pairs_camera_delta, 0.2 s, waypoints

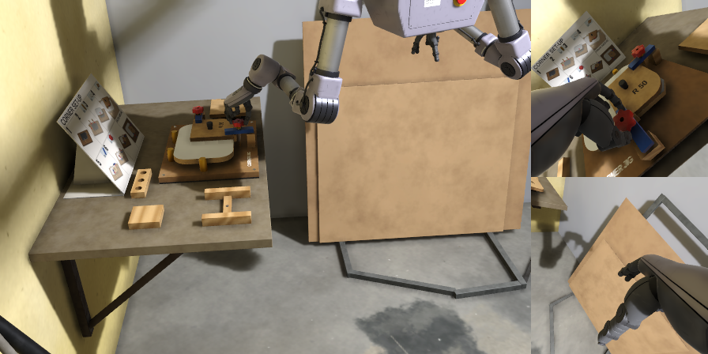R 604 -461 2093, 5 86 50, -45 -43 78, 96, tips 15 -12 123, 26 105 124, 5 106 126, -11 40 66, -27 38 59. L -94 -191 1914, 5 87 50, 99 2 -13, 23, tips 14 -21 124, 23 -72 125, 5 -45 63, -12 -43 55, -28 -40 51. Base. Camera 876, -5 -87 -50

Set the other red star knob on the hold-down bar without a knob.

R: position x=+0 y=+0 z=+0 thumb thumb_x=+1 thumb_y=+0 thumb_z=+0 index index_x=+0 index_y=+0 index_z=+1 middle middle_x=+0 middle_y=-1 middle_z=+0 ring ring_x=+0 ring_y=+0 ring_z=+0 little little_x=+0 little_y=+0 little_z=+0 | L: position x=+0 y=+0 z=+0 grip=+5 thumb thumb_x=+0 thumb_y=+4 thumb_z=+0 index index_x=+0 index_y=-4 index_z=+0 middle middle_x=+0 middle_y=+1 middle_z=+1 ring ring_x=+0 ring_y=+0 ring_z=+0 little little_x=+0 little_y=+0 little_z=+0 | base forward=+0 left=+0 turn_left=+0.0
